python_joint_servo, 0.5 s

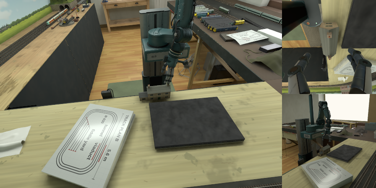R joints -66 84 11 145 -45 24 21, 311 -2 149, 1 -30 -95, 100 2 0, 89, tips 0 -52 122, 10 52 124, -10 52 124. Torso joints 926. Camera 918 -156 609, -72 1 -69, 9 99 -7
arm.servo_j([-1.145, 1.468, 0.196, 2.532, -0.780, 0.416, 0.374])
arm.gripper.move(0.089)
arm.move_thumb(0.000, -0.052, 0.122)
arm.move_index(0.010, 0.052, 0.124)
arm.move_middle(-0.010, 0.052, 0.124)
torso.move(0.926)

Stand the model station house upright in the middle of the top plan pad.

arm.servo_j([-1.235, 1.598, 0.376, 2.465, -1.044, 0.335, 0.626])
arm.gripper.move(0.081)
arm.move_thumb(0.000, -0.049, 0.122)
arm.move_index(0.010, 0.050, 0.124)
arm.move_middle(-0.010, 0.050, 0.124)
